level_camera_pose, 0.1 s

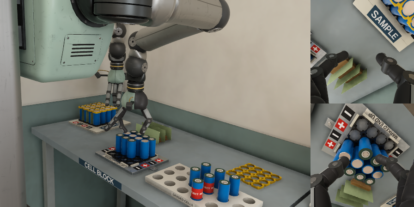R -58 382 1105, -1 100 6, -100 -1 9, 44, tips 0 -32 144, 23 94 136, 0 30 146, -23 93 137. L -158 358 1417, 0 100 0, 3 0 100, 46, tips 0 33 144, 23 -103 129, 0 -31 146, -23 -102 129. Base. Camera 511, 1 25 97, 100 -5 0
R486595526499600506400499509044t500500500i500500500m500500500r500500500 L460590604500600500503500600046t500500500i500500500m500500500r500500500 B500500500

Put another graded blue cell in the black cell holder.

R494593518498600505400498508047t500498500i500505496m500501500r500504497 L461589604500600500503500600047
